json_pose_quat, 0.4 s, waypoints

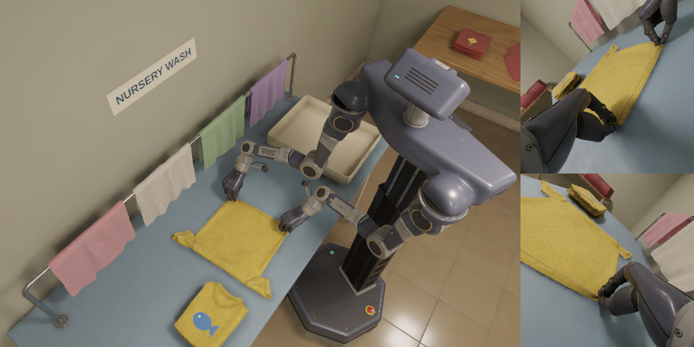R 423 -406 818, 18 10 -98, 84 50 21, 0, tips 16 36 125, 24 48 125, 8 49 126, -10 42 57, -22 41 51. L 286 -175 818, 21 -2 -98, -98 5 -21, 0, tips 15 -36 125, 24 -48 125, 7 -51 126, -10 -42 57, -22 -41 51. Base. Camera 764 478 2218, -29 -54 -79, -90 44 3
{"right": {"position": [0.423, -0.406, 0.818], "rotation": [0.054, 0.490, 0.865, 0.090], "gripper": 0.000, "thumb": [0.016, 0.036, 0.125], "index": [0.024, 0.048, 0.125], "middle": [0.008, 0.049, 0.126], "ring": [-0.010, 0.042, 0.057], "little": [-0.022, 0.041, 0.051]}, "left": {"position": [0.286, -0.175, 0.818], "rotation": [0.072, -0.683, 0.722, -0.080], "gripper": 0.000, "thumb": [0.015, -0.036, 0.125], "index": [0.024, -0.048, 0.125], "middle": [0.007, -0.051, 0.126], "ring": [-0.010, -0.042, 0.057], "little": [-0.022, -0.041, 0.051]}, "base": [0.000, 0.000, 0.000]}

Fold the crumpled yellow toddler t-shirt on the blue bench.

{"right": {"position": [0.425, -0.405, 0.827], "rotation": [0.056, 0.494, 0.862, 0.099], "thumb": [0.017, 0.057, 0.117], "index": [0.020, 0.038, 0.121], "middle": [0.005, 0.039, 0.121], "ring": [-0.010, 0.043, 0.056], "little": [-0.021, 0.041, 0.051]}, "left": {"position": [0.288, -0.174, 0.829], "rotation": [0.080, -0.686, 0.719, -0.085], "thumb": [0.017, -0.058, 0.117], "index": [0.021, -0.039, 0.121], "middle": [0.006, -0.041, 0.121], "ring": [-0.011, -0.043, 0.056], "little": [-0.022, -0.042, 0.051]}}
